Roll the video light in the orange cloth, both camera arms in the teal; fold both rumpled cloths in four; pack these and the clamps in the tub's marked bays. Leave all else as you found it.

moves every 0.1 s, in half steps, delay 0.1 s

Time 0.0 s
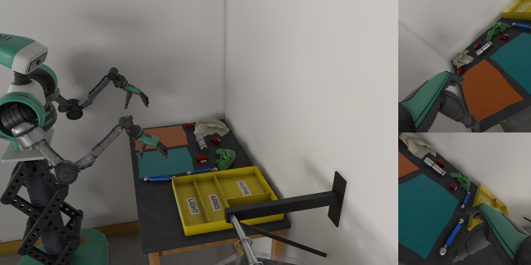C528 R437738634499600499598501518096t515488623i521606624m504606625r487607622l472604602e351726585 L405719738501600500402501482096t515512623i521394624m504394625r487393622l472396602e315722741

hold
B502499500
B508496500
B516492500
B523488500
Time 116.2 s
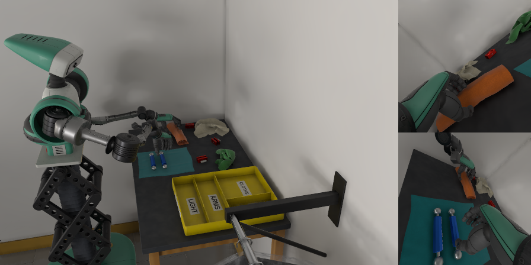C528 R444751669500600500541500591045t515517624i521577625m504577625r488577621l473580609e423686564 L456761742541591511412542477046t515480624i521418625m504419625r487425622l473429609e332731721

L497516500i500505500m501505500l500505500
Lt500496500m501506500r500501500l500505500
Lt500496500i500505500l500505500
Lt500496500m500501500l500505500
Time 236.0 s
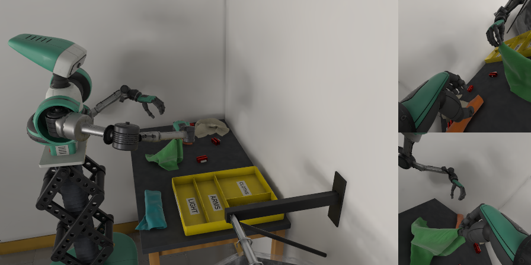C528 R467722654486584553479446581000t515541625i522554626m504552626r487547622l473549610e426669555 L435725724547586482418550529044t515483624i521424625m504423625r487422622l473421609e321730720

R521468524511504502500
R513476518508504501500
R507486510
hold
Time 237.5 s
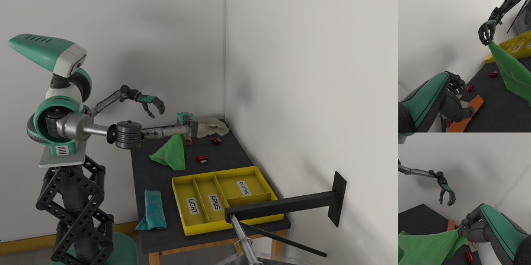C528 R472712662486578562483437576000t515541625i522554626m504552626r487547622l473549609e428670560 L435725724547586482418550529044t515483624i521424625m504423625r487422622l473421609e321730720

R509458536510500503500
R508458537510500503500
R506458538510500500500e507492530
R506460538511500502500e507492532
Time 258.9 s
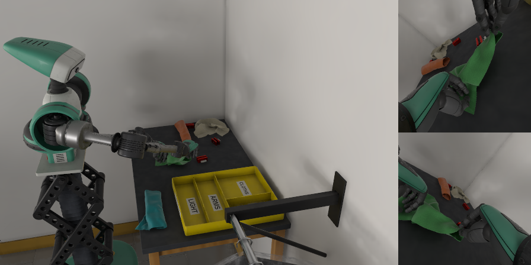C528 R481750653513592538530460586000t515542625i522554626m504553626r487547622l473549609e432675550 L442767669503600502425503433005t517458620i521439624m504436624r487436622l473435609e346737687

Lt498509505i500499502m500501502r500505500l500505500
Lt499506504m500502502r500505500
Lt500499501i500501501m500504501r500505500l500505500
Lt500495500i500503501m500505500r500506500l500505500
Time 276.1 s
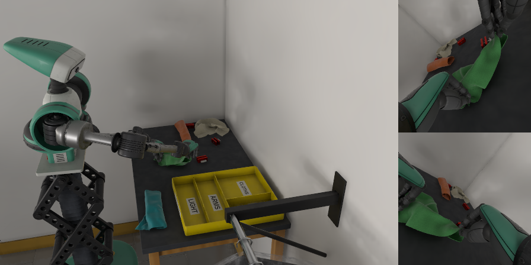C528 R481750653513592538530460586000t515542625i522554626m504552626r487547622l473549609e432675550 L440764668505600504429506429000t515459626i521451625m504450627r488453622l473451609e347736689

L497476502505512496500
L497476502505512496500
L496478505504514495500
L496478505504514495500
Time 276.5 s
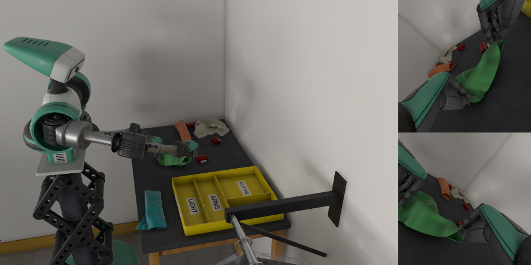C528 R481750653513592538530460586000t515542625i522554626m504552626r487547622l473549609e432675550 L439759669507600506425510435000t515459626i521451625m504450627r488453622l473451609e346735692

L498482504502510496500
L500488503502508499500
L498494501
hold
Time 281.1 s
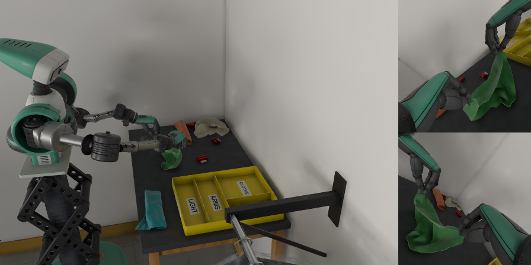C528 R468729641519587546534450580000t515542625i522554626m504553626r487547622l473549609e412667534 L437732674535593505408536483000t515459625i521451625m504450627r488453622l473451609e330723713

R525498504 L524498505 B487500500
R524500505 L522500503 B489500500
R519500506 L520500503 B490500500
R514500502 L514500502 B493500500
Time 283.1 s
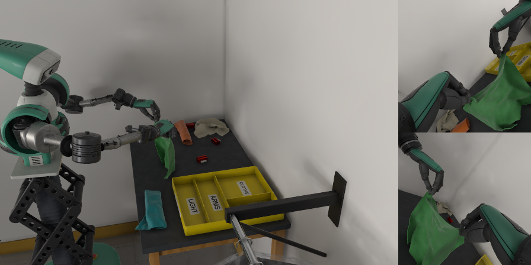C528 R458711636528582549541443572000t515542625i522554626m504553626r487547622l473549609e400661522 L438713679550586491415551514000t515459625i521451625m504450627r488453622l473451609e323709726

R462446489506512495500 L494440509496524485500
R463448490506510495500 L495442506495522486500
R466452491506510495500 L494446505495520486500
R472462493506508498500 L495456504497516490500
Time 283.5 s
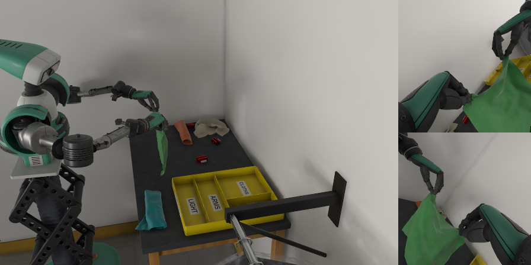C528 R450699634536579551545438565000t515542625i522554626m504553626r487547622l473549609e395660515 L437700681557580479425560527000t515458625i521451625m504450627r488453622l473451609e319698733

R479472496504506499500 L495466504497512492500
R490484497 L497480502
R496494498 L498492501499502498500
hold
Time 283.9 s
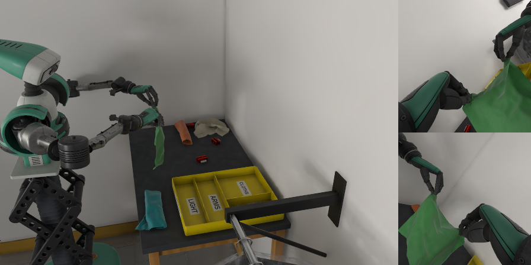C528 R446694633538577551547436561000t515542625i522554626m504553626r487547622l473549609e393659512 L437693681559577474430564531000t515458625i521451625m504450627r488453622l473451609e317690737

hold
hold
L500500500
hold
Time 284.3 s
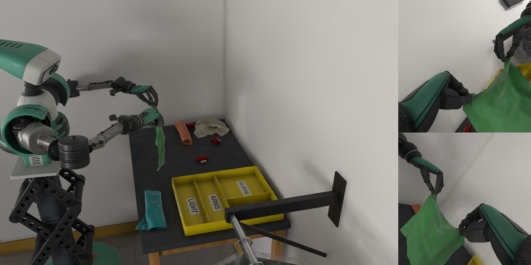C528 R446694632538577551546436561000t515542625i522554626m504553626r487547622l473549609e393659512 L437694681559577474430564531000t515458625i521451625m504450627r488453622l473451609e317690737

hold
hold
hold
hold
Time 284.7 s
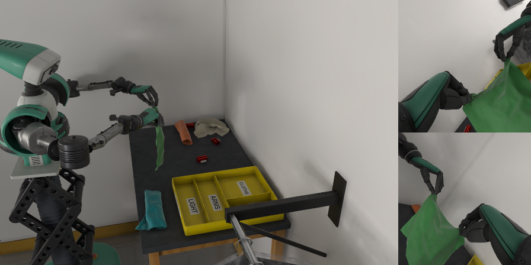C528 R446694632538577551546436561000t515542625i522554626m504553626r487547622l473549609e393659512 L437694681559577474430564531000t515458625i521451625m504450627r488453622l473451609e317690737

hold
hold
hold
hold
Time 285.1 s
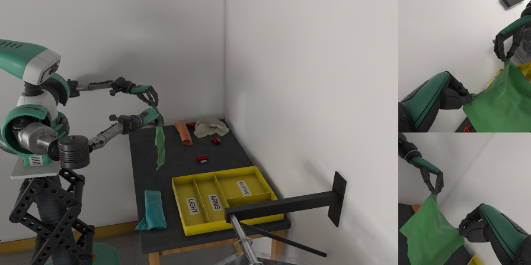C528 R446694633538577551546436561000t515542625i522554626m504553626r487547622l473549609e393659512 L437694681559577474430564531000t515458625i521451625m504450627r488453622l473451609e317690737

hold
hold
hold
hold
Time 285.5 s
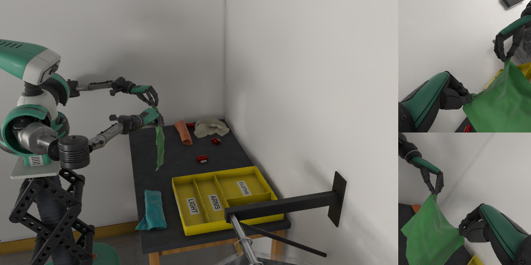C528 R446694633538577551546436561000t515542625i522554626m504553626r487547622l473549609e393659512 L437694681559577474430564531000t515458625i521451625m504450627r488453622l473451609e317690737

hold
hold
hold
hold
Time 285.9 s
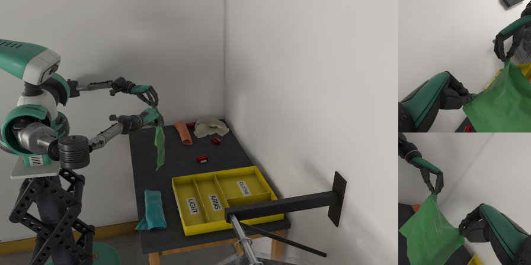C528 R446694633538577551546436561000t515542625i522554626m504553626r487547622l473549609e393659512 L437694681559577474430564531000t515458625i521451625m504450627r488453622l473451609e317690737

hold
hold
hold
hold
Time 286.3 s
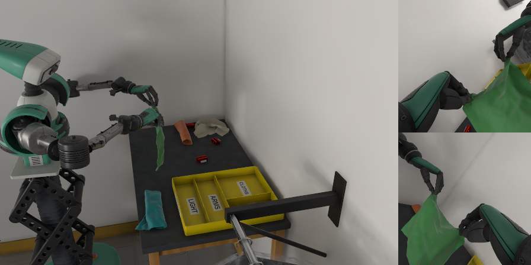C528 R446694633538577551546436561000t515542625i522554626m504553626r487547622l473549609e393659512 L437694681559577474430564531000t515458625i521451625m504450627r488453622l473451609e317690737

hold
hold
hold
hold
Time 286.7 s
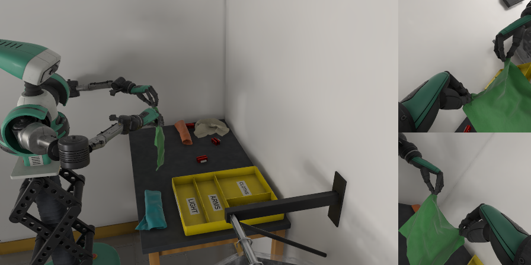C528 R446694633538577551546436561000t515542625i522554626m504553626r487547622l473549609e393659512 L437694681559577474430564531000t515458625i521451625m504450627r488453622l473451609e317690737

hold
hold
hold
hold
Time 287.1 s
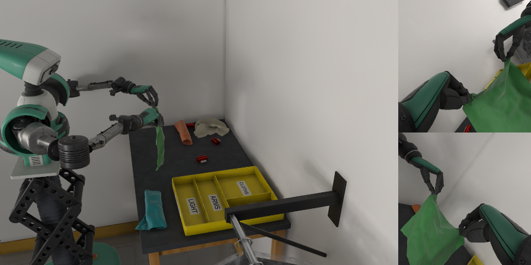C528 R446694633538577551546436561000t515542625i522554626m504553626r487547622l473549609e393659512 L437694681559577474430564531000t515458625i521451625m504450627r488453622l473451609e317690737

hold
Le502516493
Le505540484
Re501496502 L499502498e510560473
Le511568464
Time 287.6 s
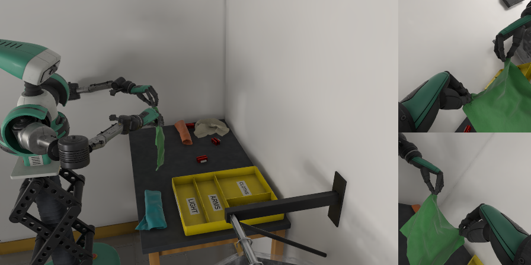C528 R446694632538577551546436561000t515542625i522554626m504553626r487547622l473549609e393659512 L437693681559576474430564531000t515458625i521451625m504450627r488453622l473451609e318693735

Le514570459
Le516564458
hold
Le505516486
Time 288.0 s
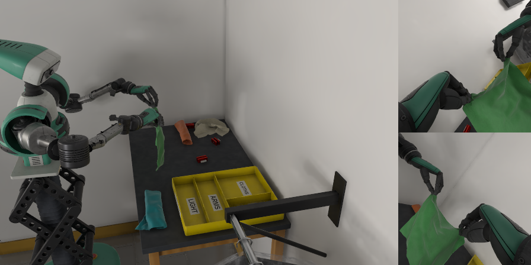C528 R446694633538577551546436561000t515542625i522554626m504553626r487547622l473549609e393658512 L437694681559576474430564531000t515458625i521451625m504450627r488453622l473451609e320707728

hold
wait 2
L500500500
hold
R494500499 L494502499501500502500
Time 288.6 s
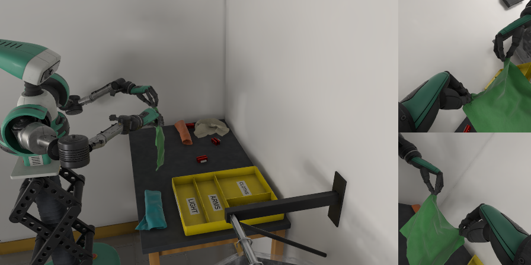C528 R446694633538577551546436561000t515542625i522554626m504553626r487547622l473549609e393658512 L437694681559576474430565531000t515458625i521451625m504450627r488453622l473451609e321709726

R480506497499502498500 L480510500501496504500
R468514494 L468518501501492504500
R462520493498504501500 L461528502502488506500
R467526492497504502500 L462532503503488508500
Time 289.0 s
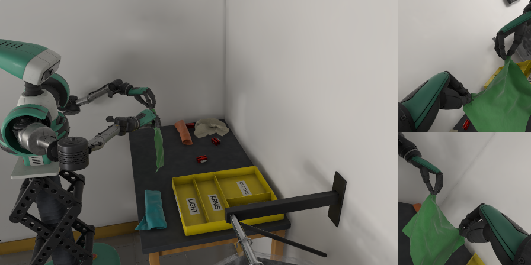C528 R442696632539577550547436561000t515542625i522554626m504553626r487547622l473549609e392660511 L433696681558578476428563529000t515458625i521451625m504450627r488453622l473451609e317710726

R476530495497504502500 L472536503503488508500
R489532498497504502500e504510505 L489536506503488508500
R505534504495504504500e510506510 L507538510502492509500
R520536507494504505500e516504518 L520540513502496509500
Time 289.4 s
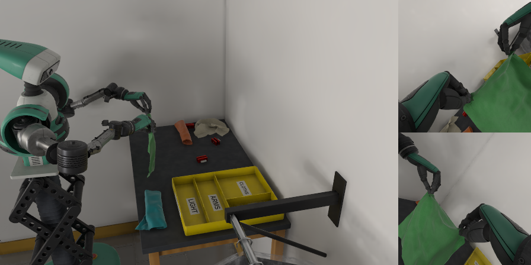C528 R438702631539579547550438561000t515542625i522554626m504553626r487547622l473549609e391663511 L428703682556581483422558524000t515458625i521451625m504450627r488453622l473451609e310712723

R530538510494504505500e520504523 L531540514503496508500
R536538511495504504500e522502529 L535540514503496508500
R538538511495502504500e520506527 L537538512502498506500
R537534510495502504500 L536536511502498506500
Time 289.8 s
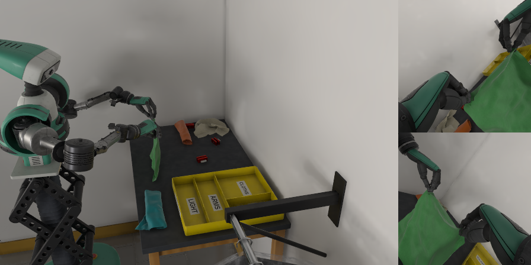C528 R443709633538582544553442562000t515542625i522554626m504553626r487547622l473549609e395663515 L433711685552584485419554523000t515458625i521451625m504450627r488453622l473451609e314714723

R534536509494502505500 L534536509502498506500
R533534510495500504500 L533534510502500506500
R533536510495500504500 L533534510502500506500
R534536509495500504500 L536534511502500506500
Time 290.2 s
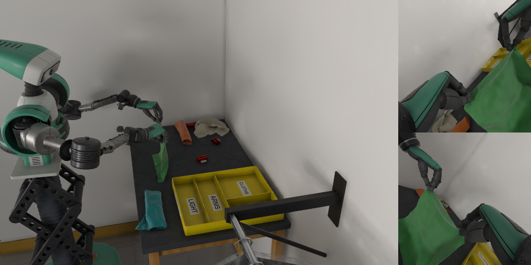C528 R451717635535584540555446564000t515542625i522554626m504553626r487547622l473549609e399665520 L441719687548587487416550523000t515458625i521451625m504450627r488453622l473451609e320715722

R536536508494500505500 L537534510502500506500
R538534507495500504500 L537534510500500507500
R536534508495500504500 L536534508500500507500
R536534508495500504500 L534534509502500506500
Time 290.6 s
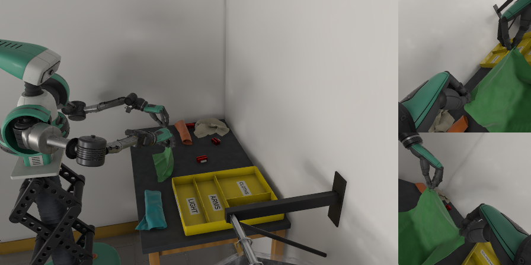C528 R458724636533587537557450566000t515542625i522554626m504553626r487547622l473549609e402667526 L448726689544589488414546524000t515458625i521451625m504450627r488453622l473451609e327715720

R536534508495502504500 L535534506502500506500
R536534508495502504500 L536532508502498506500
R536534508495500504500 L538532507501498504500
R538530507495500504500 L536532508501500504500
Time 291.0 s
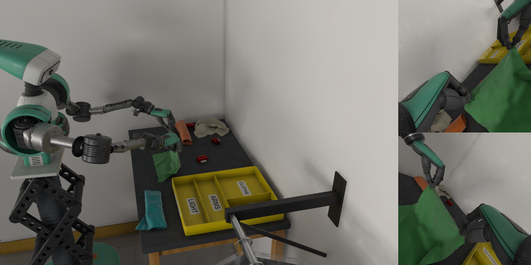C528 R466732638530589534558455567000t515542625i522554626m504553626r487547622l473549609e405668533 L456734691539591489412541524000t515458625i521451625m504450627r488453622l473451609e334716718

R535528506495500504500 L534530505501500504500
R529524506 L529524506502500503500
R524520505497500502500 L522520503502500503500
R514514502 L515514504
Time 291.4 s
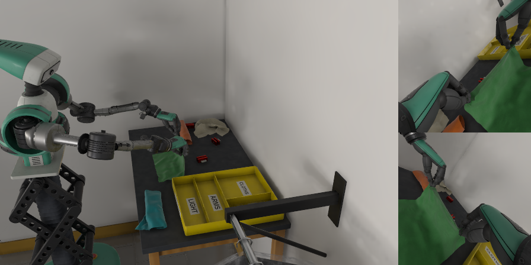C528 R473738639528591531559458569000t515542625i522554626m504553626r487547622l473549609e407669540 L462740692536593490411538524000t515458625i521451625m504450627r488453622l473451609e341716715

R507504502
hold
hold
hold
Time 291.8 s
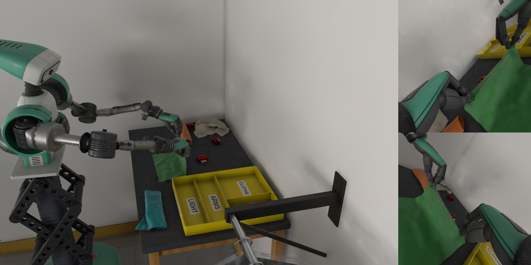C528 R474739640527591531560459569000t515542625i522554626m504553626r487547622l473549609e408669542 L464741692536593490410537524000t515458625i521451625m504450627r488453622l473451609e343716714

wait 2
R492500499498500501500 L492500499501500502500
R483502498498500504500 L481500494501502504500
R474506495495500506500e501474502 L471502492502504506500
R468510494493500508500 L466506488503504508500
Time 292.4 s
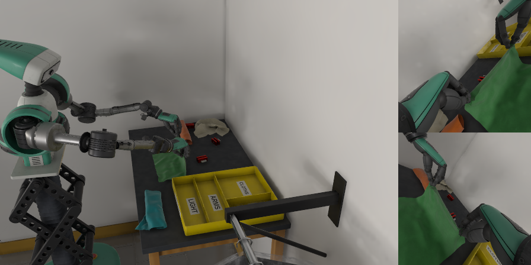C528 R473739639527592530560460569000t515542625i522554626m504553626r487547622l473549609e408669542 L462741692535593490410536525000t515458625i521451625m504450627r488453622l473451609e342716714

R466510495492500506500 L464508489504504509500
R466514495492500506500 L464510489503504510500
R468516494490500507500 L467512490502506509500
R470518493492500509500 L467516490502506509500
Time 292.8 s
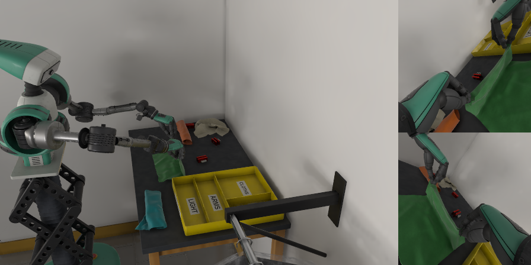C528 R466742638522594526562466571000t515542625i522554626m504553626r487547622l473549609e408664542 L455743690529595492409530528000t515458625i521451625m504450627r488453622l473451609e338716716

R470520493492500509500 L467522490503506510500
R468524494490500507500 L470524490503506510500
R472526493490500507500 L471524492503506510500
R475526494490500507500 L472524493503508510500
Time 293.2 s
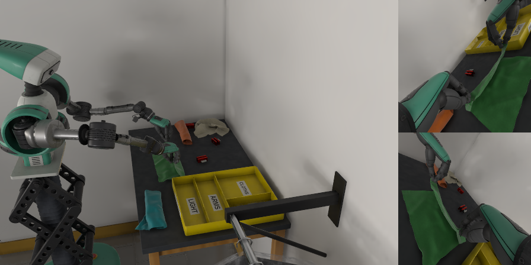C528 R460746637517597520564474573000t515542625i522554626m504553626r487547622l473549609e408661544 L448747688522597492408524532000t515458625i521451625m504450627r488453622l473451609e334716718

R478526494492500509500 L474526492504506509500
R478528494492500509500 L477528492504506509500
R481530494490500507500 L480528493503506510500
R482528496490500507500e503498520 L482526496503506510500
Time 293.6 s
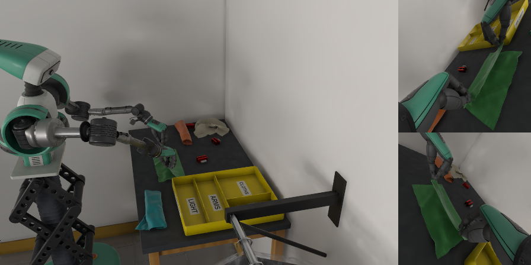C528 R455751635512598515565481574000t515542625i522554626m504553626r487547622l473549609e409659547 L443752687517598494409518536000t515458625i521451625m504450627r488453622l473451609e332716719

R488522497492500506500e502506513 L488522497503504508500
R492518499 L492518499504502505500
R494510499497500502500 L494510499
hold
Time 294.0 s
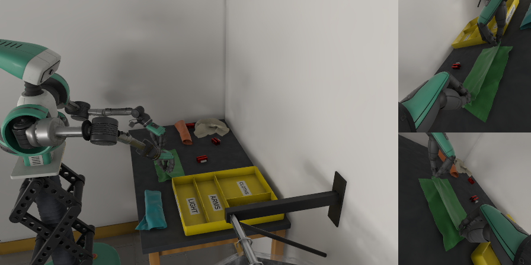C528 R452757635508599509566489575000t515542625i522554626m504553626r487547622l473549609e409660549 L440758686510599496409511540000t515458625i521451625m504450627r488453622l473451609e332715719

hold
hold
hold
hold
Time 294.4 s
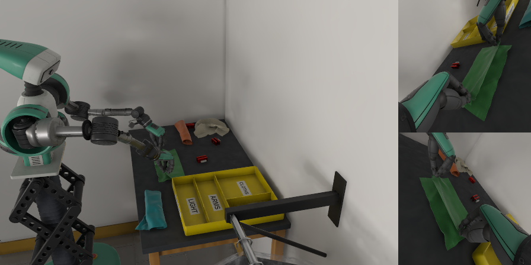C528 R451758635507599508566490575000t515542625i522554626m504553626r487547622l473549609e409660550 L439758686510599496409511540000t515458625i521451625m504450627r488453622l473451609e332715719

R497504500498498501500 L498504497500502503500
R494508499e500504500 L495508496501504504500
R492514499497496502500e501512502 L492514496501506504500
R492518499495496504500e501510504 L492516496502506506500
R492518499495496504500e502508509 L490518497502506506500
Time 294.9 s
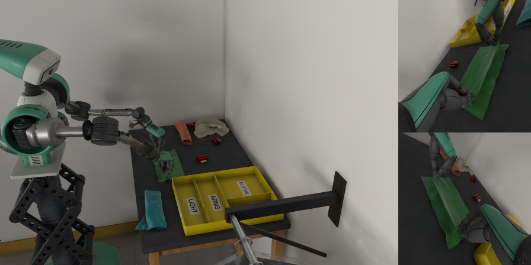C528 R450759634506600507565491576000t515542625i522554626m504553626r487547622l473549609e409661550 L438760685508600496410508542000t515458625i521451625m504450627r488453622l473451609e332715719

R492518499495496504500e502510509 L492518499504506505500
R492520499 L490520497502506503500
R492516499498498501500 L492516496501506502500
R493514498498500501500e500518497 L493514498501504502500
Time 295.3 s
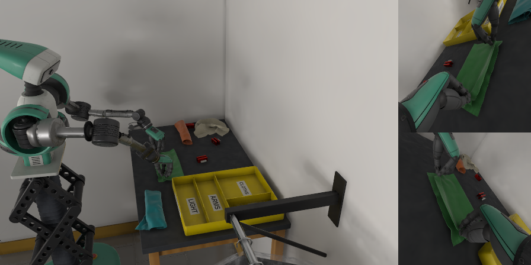C528 R449763634503600504563495578000t515542625i522554626m504553626r487547622l473549609e409663552 L437763685504600498411505546000t515458625i521451625m504450627r488453622l473451609e333716718

R496510498e500516497 L496510501501504502500
R499506498e499510496
Re499504496
hold
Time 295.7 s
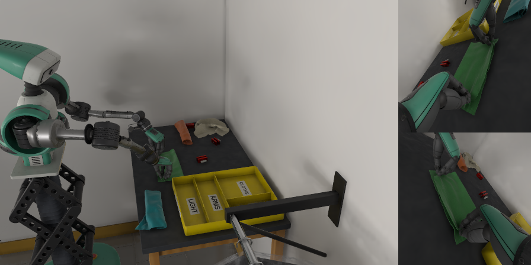C528 R448766634502600503563496578000t515542625i522554626m504553626r487547622l473549609e409666551 L436766685503600498413503549000t515458625i521451625m504450627r488453622l473451609e333716718

L499500498
hold
Lt502479492
R499500498t501512495i499494497m500499498r500505500l498505500 L498500501t501487495i499504498m500502497r499495501l499495501
R498500497t501496499i499506499m500508499r500511500l498515501e498506491 L497500502t500504499i500491501m500491499r500489500l498489501
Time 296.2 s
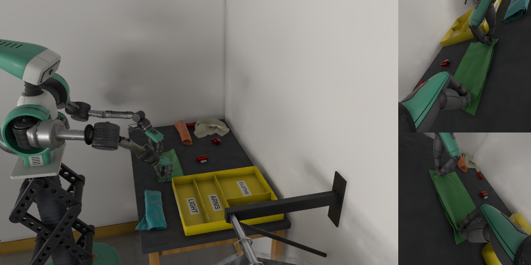C528 R448766634503600503563496578000t515542625i522554626m504553626r487547622l473549609e409666551 L435766685503600498413503549000t515458625i521451625m504450627r488453622l473451609e333716718

R495500496t500485499i499514499m500513499r499519500l499522501e498510487 L495498504t500516499i500488499m500486499r499480500l499482501
R496498495t500482500i500514499m500515500r500514500l501515500e497510482 L494498502t500518499i500484500m501486499r500484500l501485499
R496498495t500486500m500509501r501509500l502507499e499508488 L494500502t500513500m501489500
R494500495t500494500i500503500r501505500l501502499e500506493 L495500504m500495500r501496500l501495499
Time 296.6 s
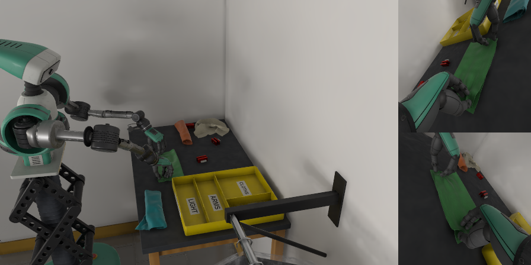C528 R447766633503600503563496578020t515531624i521566625m504565625r487564622l471569610e409667548 L435766685503600498413503549017t515470624i521439625m504437626r487435622l472434610e332715719

R495500496t500499500e499498496 L495498504
R496498495e499498496 L495498504
R496498495500500503500i500499500e499500496 L494500502
R496500495e499500496 L494500502
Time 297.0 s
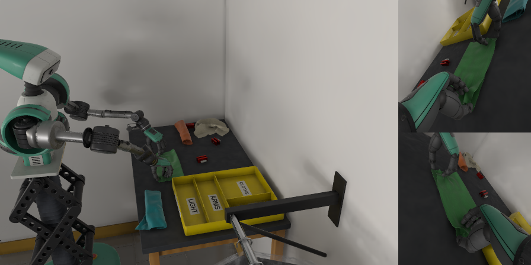C528 R446766632503600503563496578029t515525624i521569625m504569626r488569622l472571609e409668547 L434766686503600498413503549028t515475624i521432626m504432626r488431622l473429609e331715719

Re499502496
R499500498
hold
hold
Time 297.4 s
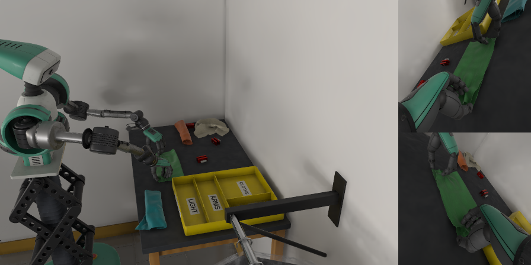C528 R446766631501600503563497578028t515525624i521568625m504569626r488569622l472571609e409668546 L433766686503600498413503549028t515475624i521432626m504432626r488431622l473429609e330715720

hold
R498478501502494499500t500494500i500506500m500506499r500506500l500506500 L497482502498500497500
R500458503503486498500t500489500i500511500m500511499r500511500l500511500e498472487 L495462504495500494500
R500448507502478496500m500509500e499462496 L493446508496498491500
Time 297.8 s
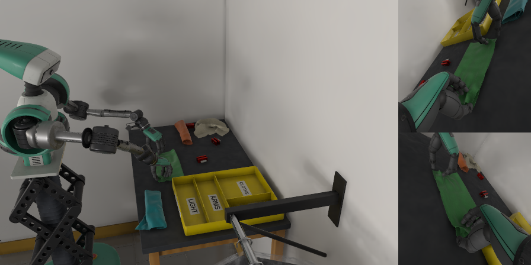C528 R446763632502600503561496579034t515522624i521571625m504572625r488572622l472574610e409667546 L433764687504600497413505549028t515475624i521432626m504432626r488431622l473429609e330715720

R500456513502474499500e502450519 L493442510494498489500
R499474516500474500500e502434546 L491452512494498489500
R506486518500478497500e503474530 L494462512496498491500
R505494516500480497500e501540484 L496470511495498494500
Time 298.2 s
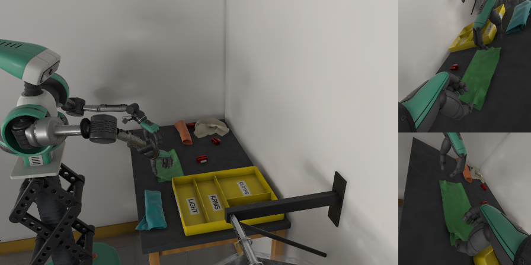C528 R446756634502600504546495589049t515514624i521579625m504579625r488580622l472582609e409657549 L431753688512599494413513547028t515475624i521432626m504432626r488431622l473429609e325711724

R505498516500476500500e500568470 L495464514496498491500
R506496518498470501500 L492460513496498491500
R504496529497466500500 L490460517494496489500
R504498535499466498500 L491462522494496489500
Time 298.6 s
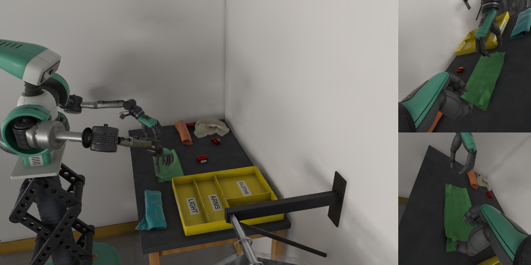C528 R447755638501600504529496596050t515514624i521579625m504579625r488580622l472582609e409666546 L431746691518598491413520545028t515475624i521432626m504432626r488431622l473429609e321709727

R506498541499466498500 L491466524494496489500
R507498542499466498500 L491470524494496489500
R508498547499466498500 L491474524494496489500
R507500550499468498500 L492478526494496489500
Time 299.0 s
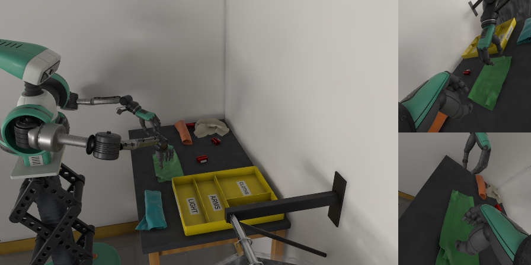C528 R448755645501600503509497600050t515514624i521579625m504579625r488580622l472582609e409677552 L429740695525596488414528542028t515475624i521432626m504432626r488431622l473429609e315705729

R507500550499470498500 L492484526496496491500
R508498547500474500500 L494490525496498491500
R507498540500478500500 L496494521497498492500
R506500531499484498500 L496498515498498494500
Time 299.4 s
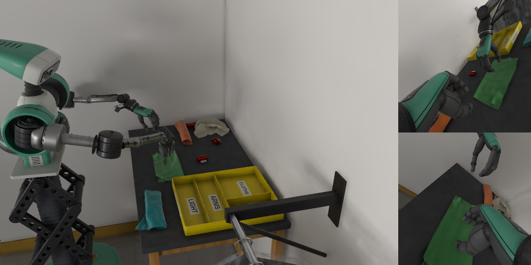C528 R449755656499600503485497599050t515514624i521579625m504579625r488580622l472582609e407683566 L428736701532593485415536539028t515475624i521432626m504432626r488431622l473429609e310703731

R502500516499490498500 L496500508
hold
R500498500500500500500
hold
